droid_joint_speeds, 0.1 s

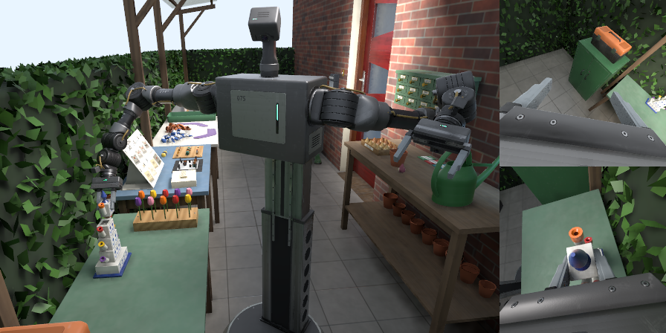R joints 63 91 -109 96 -11 18 -120, 397 -563 285, 51 39 -77, 61 -80 -1, 39. L joints 110 136 -66 138 -66 27 -80, 251 524 618, 81 -23 -54, -21 -97 10, 110. Torso joints 930. Base. Camera 1070 569 890, -79 -51 -35, -54 84 -2

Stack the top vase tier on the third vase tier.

[-0.15, -0.21, -0.07, -0.28, 0.24, 0.09, 0.05, 0.73, 0.00, 0.00, 0.00, 0.00, 0.00, 0.00, 0.00, 0.00, 0.001, 0.000, 0.000, 0.00]
